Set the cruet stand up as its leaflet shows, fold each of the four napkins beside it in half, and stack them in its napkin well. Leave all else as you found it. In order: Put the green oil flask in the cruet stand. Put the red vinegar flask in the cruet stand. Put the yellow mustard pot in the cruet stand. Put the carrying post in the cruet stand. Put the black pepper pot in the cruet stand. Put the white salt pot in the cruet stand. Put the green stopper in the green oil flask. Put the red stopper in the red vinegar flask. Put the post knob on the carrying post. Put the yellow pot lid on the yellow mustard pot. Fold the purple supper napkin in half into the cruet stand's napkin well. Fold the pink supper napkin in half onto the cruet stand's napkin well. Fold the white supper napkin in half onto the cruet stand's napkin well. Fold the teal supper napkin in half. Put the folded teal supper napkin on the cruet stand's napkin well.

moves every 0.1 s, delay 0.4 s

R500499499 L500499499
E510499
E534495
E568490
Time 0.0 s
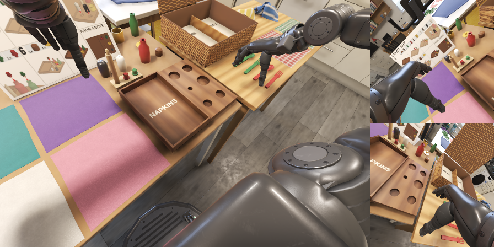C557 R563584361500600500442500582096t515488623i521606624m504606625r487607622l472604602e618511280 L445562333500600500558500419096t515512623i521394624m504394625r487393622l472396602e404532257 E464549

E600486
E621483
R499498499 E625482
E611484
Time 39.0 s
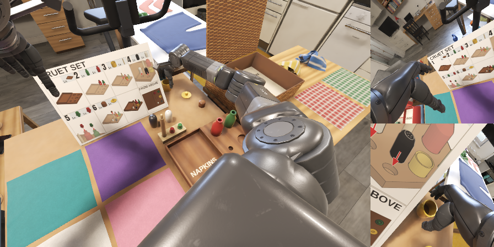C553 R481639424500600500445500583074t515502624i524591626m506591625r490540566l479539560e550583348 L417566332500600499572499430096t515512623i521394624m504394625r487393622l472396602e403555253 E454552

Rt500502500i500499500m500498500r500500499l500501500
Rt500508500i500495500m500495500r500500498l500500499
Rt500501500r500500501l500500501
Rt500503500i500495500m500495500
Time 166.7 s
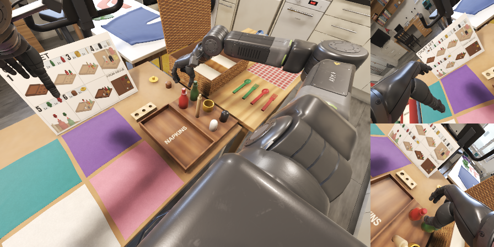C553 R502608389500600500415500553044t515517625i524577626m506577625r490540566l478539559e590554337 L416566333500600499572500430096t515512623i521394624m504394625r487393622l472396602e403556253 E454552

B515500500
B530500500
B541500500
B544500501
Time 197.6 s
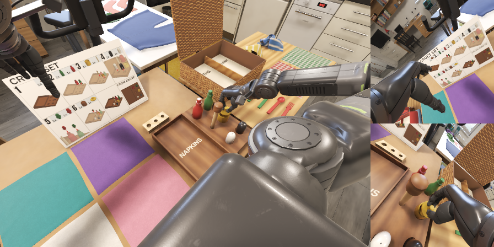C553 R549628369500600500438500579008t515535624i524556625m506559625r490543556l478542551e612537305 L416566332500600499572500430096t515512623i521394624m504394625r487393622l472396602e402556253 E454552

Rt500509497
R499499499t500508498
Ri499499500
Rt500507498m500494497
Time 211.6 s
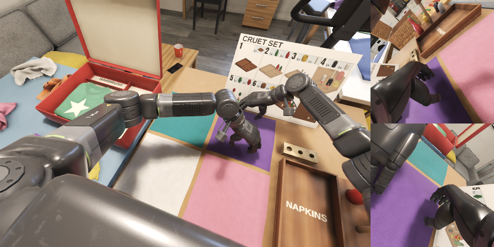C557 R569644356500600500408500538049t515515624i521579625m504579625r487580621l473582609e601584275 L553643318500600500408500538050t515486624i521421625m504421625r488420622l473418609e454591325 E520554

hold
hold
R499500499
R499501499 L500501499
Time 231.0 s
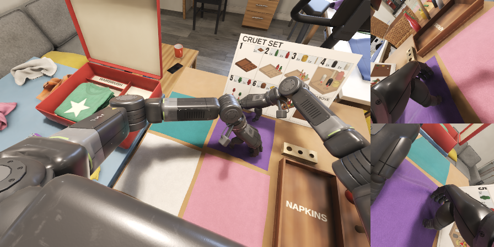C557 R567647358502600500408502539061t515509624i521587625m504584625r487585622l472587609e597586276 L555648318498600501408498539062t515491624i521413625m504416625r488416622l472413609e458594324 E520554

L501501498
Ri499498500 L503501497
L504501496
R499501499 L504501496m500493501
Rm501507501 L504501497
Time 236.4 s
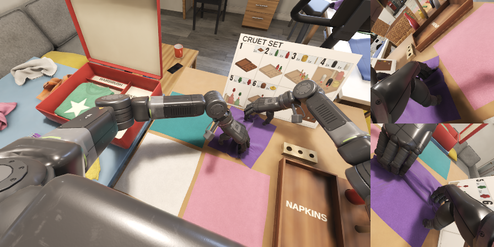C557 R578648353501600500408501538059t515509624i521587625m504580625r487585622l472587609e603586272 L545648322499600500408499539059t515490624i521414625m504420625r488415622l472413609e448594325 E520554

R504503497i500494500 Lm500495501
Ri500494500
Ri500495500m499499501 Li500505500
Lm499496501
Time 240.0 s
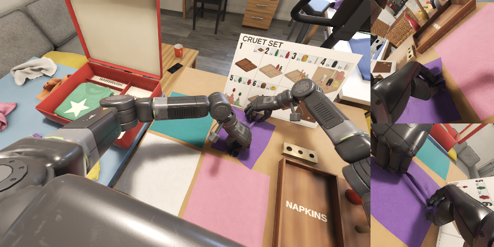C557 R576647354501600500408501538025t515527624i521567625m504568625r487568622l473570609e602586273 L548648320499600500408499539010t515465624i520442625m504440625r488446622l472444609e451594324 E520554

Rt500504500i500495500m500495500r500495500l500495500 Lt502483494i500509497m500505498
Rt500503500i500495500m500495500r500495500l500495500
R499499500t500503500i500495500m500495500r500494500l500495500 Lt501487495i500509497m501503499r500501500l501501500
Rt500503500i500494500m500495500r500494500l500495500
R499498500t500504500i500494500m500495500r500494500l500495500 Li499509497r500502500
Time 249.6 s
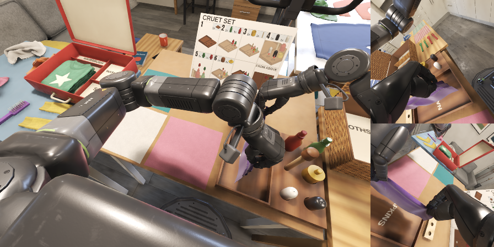C557 R563605333500600500407500537000t515538625i522549625m504548626r487547622l473549609e620574259 L546606290500600500407500537000t514457623i522446626m504446624r487452622l472449609e456579331 E520554

hold
hold
hold
hold
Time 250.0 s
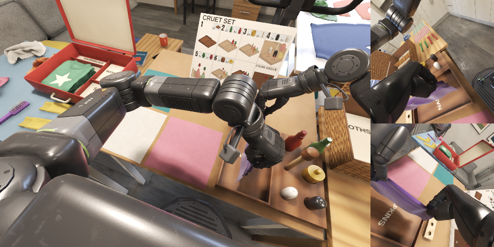C557 R563605333500600500407500537000t515538625i522549625m504548626r487547622l473549609e620574259 L546606290500600500407500537000t514457623i522446626m504446624r487452622l472449609e456579331 E520554

hold
hold
hold
hold
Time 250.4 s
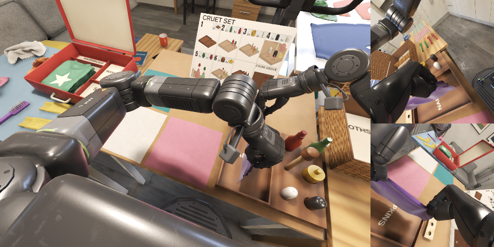C557 R563605333500600500407500537000t515538625i522549625m504548626r487547622l473549609e620574259 L546606290500600500407500537000t514457623i522446626m504446624r487452622l472449609e456579331 E520554

hold
hold
hold
hold
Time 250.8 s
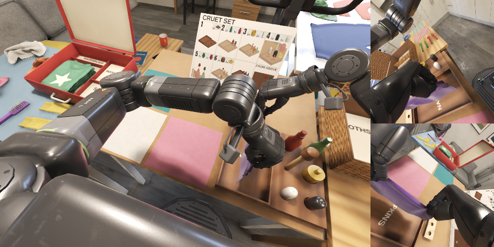C557 R563605333500600500407500537000t515538625i522549625m504548626r487547622l473549609e620574259 L546606290500600500407500537000t514457623i522446626m504446624r487452622l472449609e456579331 E520554

hold
hold
hold
Re502494500
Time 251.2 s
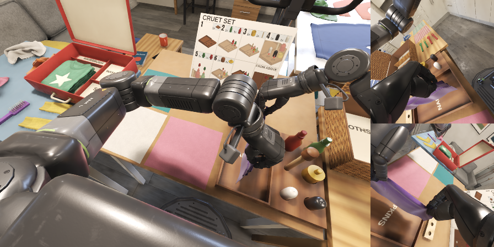C557 R563605333500600500407500537000t515538625i522549625m504548626r487547622l473549609e620574259 L546606290500600500407500537000t514457623i522446626m504446624r487452622l472449609e456579331 E520554

Re506484499
Re508477499
Re507476499
Re505477500
Re505477499
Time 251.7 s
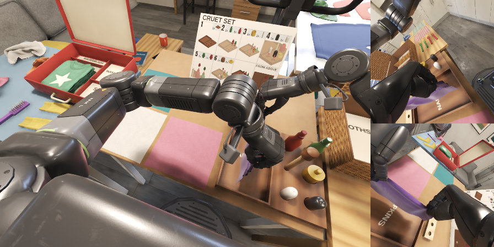C557 R563606333500600500407500537000t515538625i522549625m504548626r487547622l473549609e620573259 L546606290500600500407500537000t514457623i522446626m504446624r487452622l472449609e456579331 E520554

Re504477500
hold
Re501491500
hold
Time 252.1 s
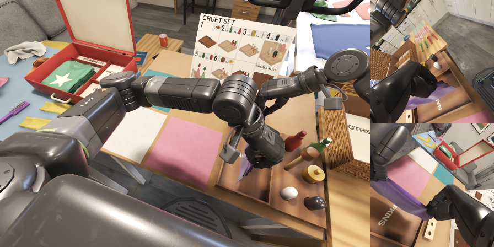C557 R563606333500600500407500537000t515538625i522549625m504548626r487547622l473549609e623563259 L546606290500600500407500537000t514457623i522446626m504446624r487452622l472449609e456580331 E520554

hold
hold
hold
R503499498 L503499498
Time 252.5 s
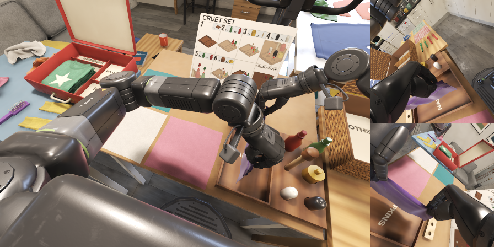C557 R563605333500600500407500537000t515538625i522549625m504548626r487547622l473549609e624557259 L546606290500600500407500537000t514457623i522446626m504446624r487452622l472449609e456579331 E520554

R507499496 L507500496
R512499494 L512500494
R515500493 L515500493
R518500492 L518500492
R520501491 L520501491
R521501491 L521500491
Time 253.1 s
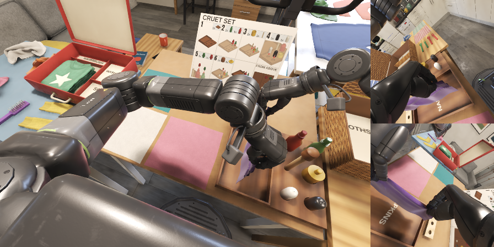C557 R565605332500600500407500537000t515538625i522549625m504548626r487547622l473549609e625556258 L548606290500600500407500537000t514457623i522446626m504446624r487452622l472449609e458580331 E520554

R520501491 L520501491
R518503492500500499500 L518504492
R516507493 L516508492
R512511494 L512511494
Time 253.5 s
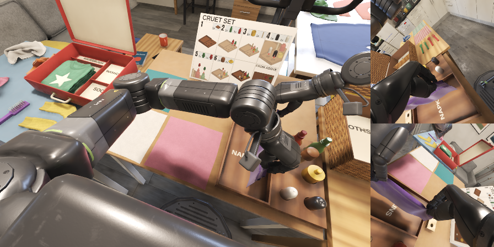C557 R572606329499600500407500537000t515538625i522549625m504548626r487547622l473549609e627557253 L556606287500600500407500537000t514457623i522446626m504446624r487452622l472449609e466580330 E520554

R508513496e502502494 L507513496
R504513498 L503512498
R500510499 L499510499
R495507501 L496506501
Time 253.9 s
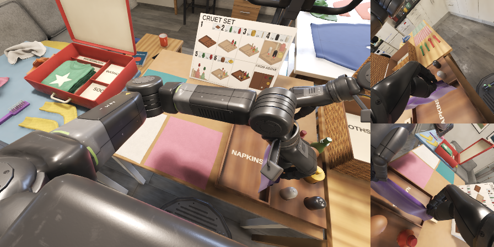C557 R581608326500600500407500537000t515538625i522549625m504548626r487547622l473549609e629558248 L564609284500600500407500537000t514457623i522446626m504446624r487452622l472449609e474580327 E520554

R491504502 L492504502500500499500
R488503504500500499500 L488504503
R486504504 L485505504500500499500
R484506505499500498500 L484507506499500499500
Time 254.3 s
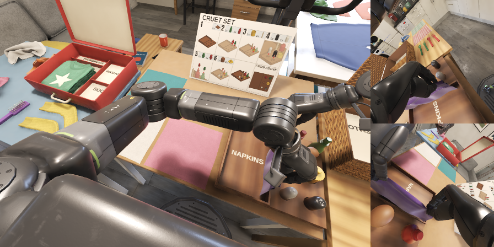C557 R583614325500600500407500537000t515538625i522549625m504548626r487547622l473549609e630559246 L566614283500600500407500537000t514457623i522446626m504446624r487452622l472449609e475583325 E520554

R483508506 L483508506499500498500
R482508507500500498500 L483509506499500498500
R483509506500500498500 L483509506500500498500
R483510505499500498500 L483510506499500498500
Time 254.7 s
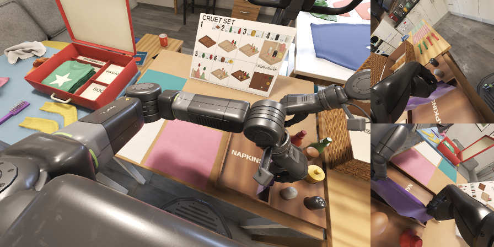C557 R579616327501600500407501537000t515538625i522549625m504548626r487547622l473549609e628561249 L562616284501600500407501537000t514457623i522446626m504446624r487452622l472449609e470585326 E520554

R484511505499500498500 L483511505499500498500
R483511505499500497500e492501514 L484511505499500498500
R484511505e492500514 L484511505499500498500
R486510505500500498500 L486511505499500498500
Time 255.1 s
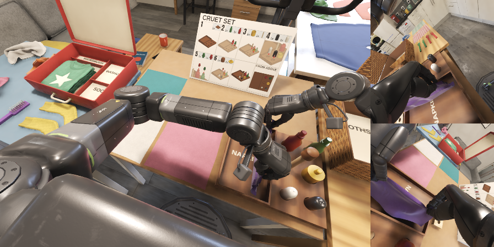C557 R573620329504600499407504537000t515538625i522549625m504548626r487547622l473549609e626562254 L556620287504600499407504537000t514457623i522446626m504446624r487452622l472449609e462588327 E520554

R488509504500500498500 L488510504499500498500
R490508503499500498500 L490508503500501498500
R492506502 L492506502500500498500
R495503501500500499500 L495503501500500499500
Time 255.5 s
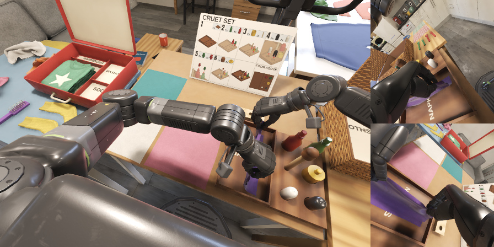C557 R566625331507600497407507537000t515538625i522549625m504548626r487547622l473549609e622563260 L550625289507600497407507537000t514457623i522446626m504446624r487452622l472449609e452591326 E520554

hold
hold
L500499499
hold
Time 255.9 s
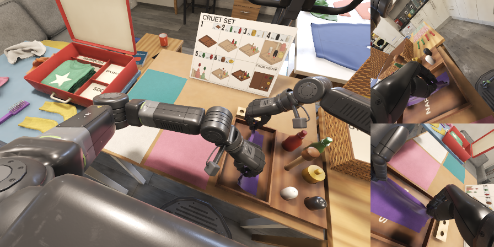C557 R562629333509599496407510537000t515538625i522549625m504548626r487547622l473549609e620564264 L546629291510599496408511537000t514457623i522446626m504446624r487452622l472449609e445593324 E520554

hold
R502496498 L502496499
R506492497500500501500 L505493498500500501500
R509489497 L509489497
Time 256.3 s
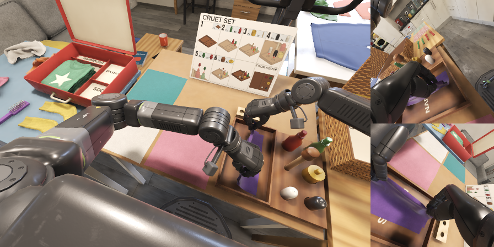C557 R562629333510599496408510537000t515538625i522549625m504548626r487547622l473549609e620564264 L545629291510599496408510537000t514457623i522446626m504446624r487452622l472449609e445593325 E520554

R511487496501500502500 L511487496501500502500
R513485496501500502500 L513485495501500502500
R514484495501500502500 L514484494501500502500
R515483495501500502500 L515484494501500502500
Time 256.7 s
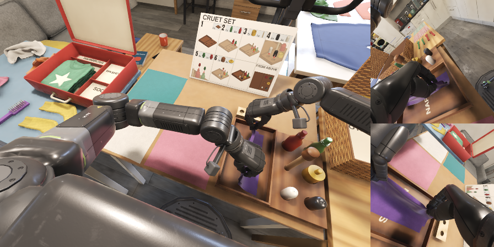C557 R564628333509600496407510537000t515538625i522549625m504548626r487547622l473549609e621564263 L547628290509600496408510537000t514457623i522446626m504446624r487452622l472449609e447592325 E520554

R515483495501500503500 L515483495501500502500
R515484494 L514484494501500503500
R515485494501500502500 L515485494502500503500
R515486493501500502500 L516486493
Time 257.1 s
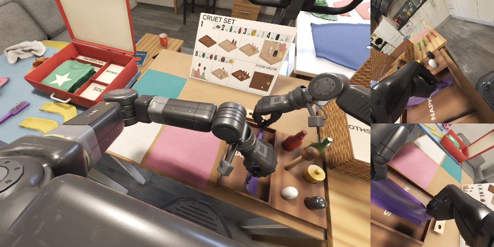C557 R569622331506600498407507537000t515538625i522549625m504548626r487547622l473549609e623562258 L552623289506600497407507537000t514457623i522446626m504446624r487452622l472449609e455590326 E520554

R516488493501500502500 L516487493501500502500
R516491492500500502500e506495488 L516491493
R515496493 L515496493
R512499495 L512499494
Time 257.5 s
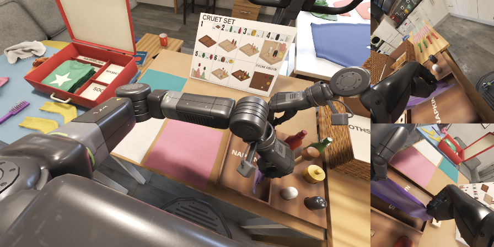C557 R575616329503600499407503537000t515538625i522549625m504548626r487547622l473549609e627561253 L558616287502600499407502537000t514457623i522446626m504446624r487452622l472449609e465585327 E520554

R508500496 L508499495
R504499497 L503499498
L500500499
R496501500 L497501500
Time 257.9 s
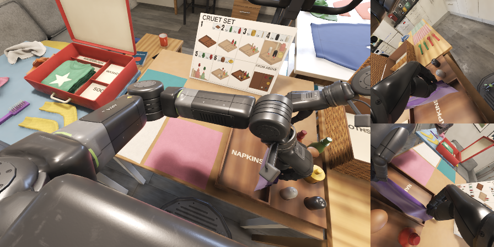C557 R582613327500600500407500537000t515538625i522549625m504548626r487547622l473549609e629559248 L565613284500600500407500537000t514457623i522446626m504446624r487452622l472449609e474583326 E520554

R494504502500500499500 L494503501500500499500
R492506502 L492506502
R490507503500500498500 L490508503500500499500
R488509504 L488509504499500498500
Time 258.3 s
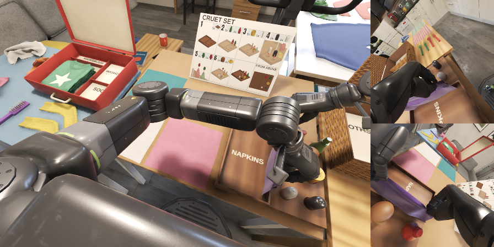C557 R585613326500600500407500537000t515538625i522549625m504548626r487547622l473549609e630559246 L568613283500600500407500537000t514457623i522446626m504446624r487452622l472449609e477583325 E520554

R487509504499500498500 L487510504499500498500
R487510504499500498500 L486510504499500498500e482505502
R486509505499500498500 L487510504499500498500
R487510504500500498500 L487510505499500498500
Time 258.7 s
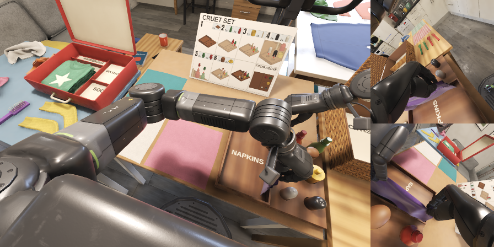C557 R582616327501600499407501537000t515538625i522549625m504548626r487547622l473549609e629560248 L565616284501600500407501537000t514457623i522446626m504446624r487452622l472449609e473585325 E520554

R487510504500500497500 L487511504499500498500
R487510504 L487511504499500498500
R486510504499500498500 L487510504500500498500
R487510504499500498500 L487510504500500498500
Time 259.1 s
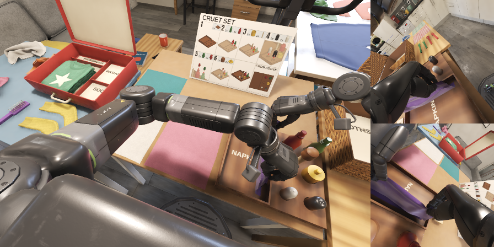C557 R577620329504600498407504537000t515538625i522549625m504548626r487547622l473549609e627562253 L560621286504600498407505537000t514457623i522446626m504446624r487452622l472449609e466587326 E520554

R487510504499500498500 L487510505499500498500
R487510504500500498500e493500511 L487510505499500498500
R487510504500500498500 L487510504499500498500
R487509505500500498500 L487511504499500498500
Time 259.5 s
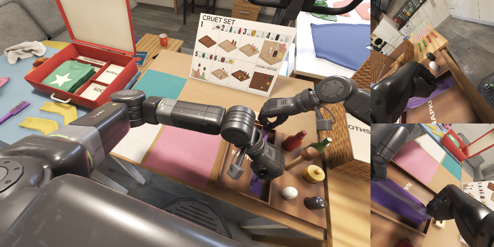C557 R572625331507600497407508537000t515538625i522549625m504548626r487547622l473549609e624564257 L556625288507600497407508537000t514457623i522446626m504446624r487452622l472449609e458591326 E520554

R487510504499500498500 L487511504
R488509504 L488510504500500498500
R490508503500500499500 L489508503
R492507502500500499500 L491507502500500499500
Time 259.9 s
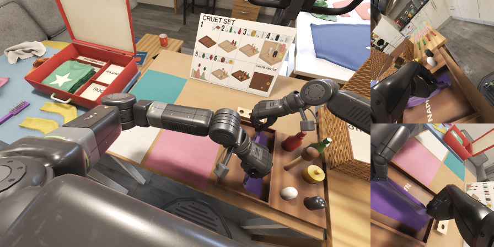C557 R568630333510599496408510537000t515538625i522549625m504548626r487547622l473549609e621565261 L551630290510599496408511537000t514457623i522446626m504446624r487452622l472449609e451593325 E520554

R493505501500500499500 L494504501
L496502501
hold
L500499499
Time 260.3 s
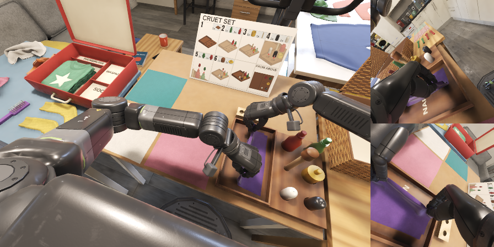C557 R563634334512599495408513537000t515538625i522549625m504548626r487547622l473549609e618567265 L546635292512599495408513537000t514457623i522446626m504446624r487452622l472449609e444595323 E520554

hold
hold
R499499500
R498500500500500499500 L498500500499500499500
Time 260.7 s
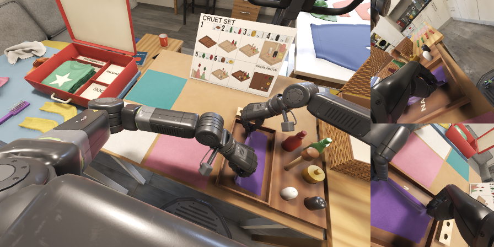C557 R562636335513599495408514537000t515538625i522549625m504548626r487547622l473549609e617567266 L545636292513599495408513537000t514457623i522446626m504446624r487452622l472449609e442595323 E520554

R497501500 L497501500
R495502501499500498500 L495502501499500498500
R493504502499500498500 L493504502500500498500
R491505503499500497500 L491506503499500497500
R491506503499500497500 L491506503499500497500
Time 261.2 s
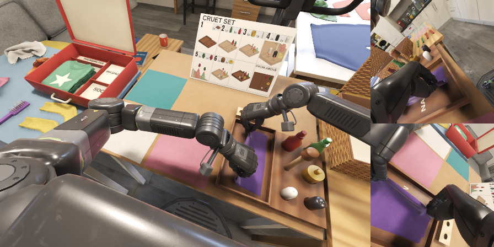C557 R562636335513599495408514537000t515538625i522549625m504548626r487547622l473549609e617567267 L545636292513599495408514537000t514457623i522446626m504446624r487452622l472449609e441595323 E520554

R490505503499500497500 L491506503499500497500
R491505503499500497500 L491505502499500497500
R492505502499500497500 L492505502499500497500
R494503501 L493503502499500498500
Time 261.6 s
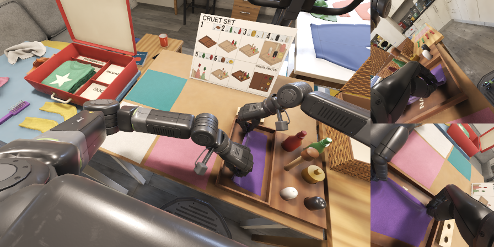C557 R559638336516599494408517536000t515538625i522549625m504548626r487547622l473549609e614568269 L542638293516599494409517537000t514457623i522446626m504446624r487452622l472449609e437596322 E520554

R496501500500500499500 L496502501
hold
hold
R500499500
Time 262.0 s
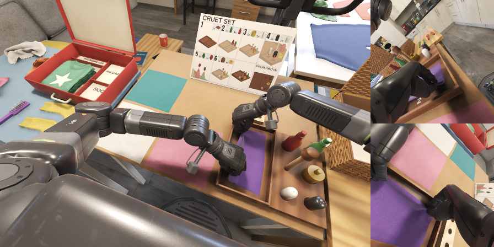C557 R556640337520598492409522536000t515538625i522549625m504548626r487547622l473549609e611568273 L539641295520598492409522536000t514457623i522446626m504446624r487452622l472449609e432596320 E520554

hold
hold
hold
hold
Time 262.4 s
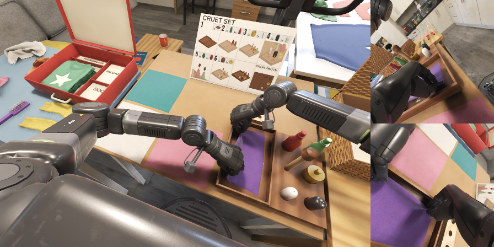C557 R555641337521597492409522536000t515538625i522549625m504548626r487547622l473549609e610569274 L538642295521597492409522536000t514457623i522446626m504446624r487452622l472449609e431596320 E520554

hold
L500499499
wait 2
R500499499l500501500 L500499499
R501499498t501516494i498494497m500499498r500505500l499505501 L501499498t502492496i499505497m501500499r500495501l499496500
R503499498t500501498i499508501m499511500r500511500l498512501 L502499498t501506500i499495499m500492500r500488501l499491500
R503498498t500490499i499516500m500515500r499519500l499519500 L503499498t501515502i499488500m500487501r500484501l499484500
R503498498t501488499i500519500m500515500r500514500 L502499498t501518502i499487500m500487501r500489499l501486500
Rt500488500m500515500r501509500l501509499 L501498499t500513502m500493501r500491499
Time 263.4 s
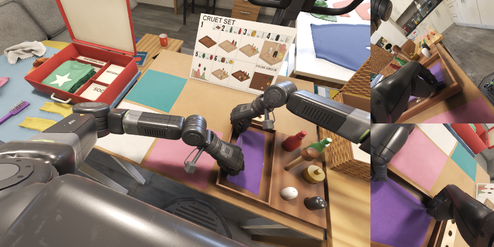C557 R555641338521597492409522536000t515538625i522549625m504548626r487547622l473549609e610569274 L539641295521597492409522536000t514457623i522446626m504446624r487452622l472449609e431596320 E520554

Rt500495500i500507499m500517501r500507500l501504499 L500499499t500505500i500496500l501495500
R497500500499500500500i500501500m500518502r501506500l501502500
Rm500519503r500506500
R494500500m499519504r500505500
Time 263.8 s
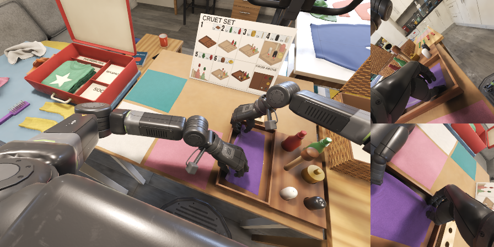C557 R557641337521597492410522536016t515529624i521564626m504557623r487563622l471567610e611568273 L540641294521597492409522536022t515471624i521435625m504433625r487437622l472434610e432597320 E520554

Rm499519504r500504500
Rm499519505
Rm499520505r500504501
Rm499521505
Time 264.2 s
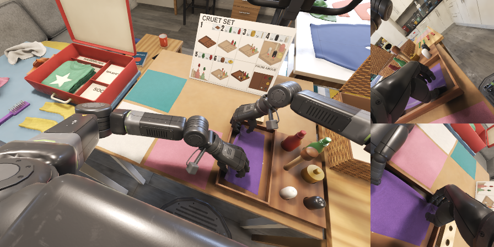C557 R558641337521597491410522537023t515526624i521567625m505562622r488567621l472570609e611568273 L540641294521598492409522536026t515474624i521432625m504433625r487433621l472430610e432597320 E520554

Rm498521505
Rm498522505r500502501
Rm498522504 L498499501
Rm498522504 L497499502
Rm498522503r499501500
Rm498523503r499500500
hold
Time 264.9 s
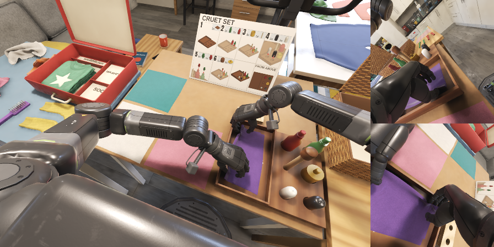C557 R558641337521597491410522537025t515526624i521567625m504565625r488570622l472570609e611568273 L539641295521598492409522536026t515474624i521432625m504433625r487433621l472430610e431597320 E520554

Rm498524503 Lt499502501
R494500501r501499500 L499499501
R498498499r501498500 L501498500500500499500
R500495499500499500500m499524502 L501495500t499502500
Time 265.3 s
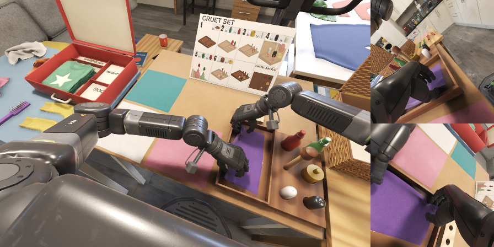C557 R558640337521597492410522537025t515526624i521567625m504565625r487570622l472570609e611568273 L539641295521598492409522536025t515473624i521432625m504433625r487433621l472430610e431597321 E520554

R498492500 L501492500500500501500t500501500
R495488501501500502500m500515501e502493501 L500488499501500502500
R493484501501500503500m500510500 L499484499501500503500t500499500
R492483501501500503500t500493500i500507500m500507499r500507500l500507500 L497482500502500503500t500504500i500495500m500495500r500495500l500495500
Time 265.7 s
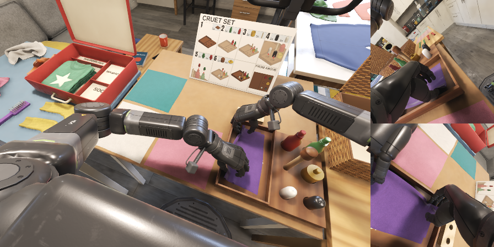C557 R559640336521597491410522537028t515526624i521567625m503571627r488568622l472570609e612568272 L540641295521597492410523536026t515474625i521432625m504433625r487433621l472430610e431597320 E520554

R489482501501499504500t500488500i500512500m501501498r500512500l500511500 L494482500502500504500t500510500i500490500m500489500r500489500l500489500
R487483502502500504500t500484500i500516500m501499498r500516500l501513500 L489483501502500504500t500515500i500485500m500485500r500486500l500485500
R484484502502500504500m501497499l501508500 L485484503501500504500t500513500i500488500m500487500r500487500l501490500
R482485502502500504500m500497499l500505500 L483485504501500504500l501494499
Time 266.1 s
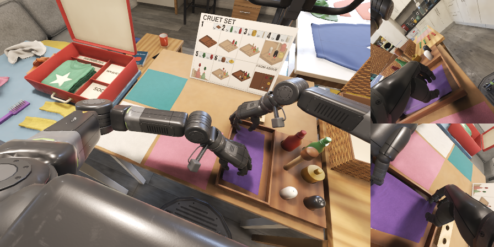C557 R558635336518598493409519537036t515526624i521567625m503587628r488568622l473570609e614566271 L540635295518598493409519536027t515474625i521432625m504433625r487432621l472430610e434595321 E520554

R482485502501500504500l499504500 L483487504501500504500l500497499
R483486502501500503500 L484487504502500504500
R485488501501500503500 L485488504502500504500
R487489501502500503500 L487488502501500503500
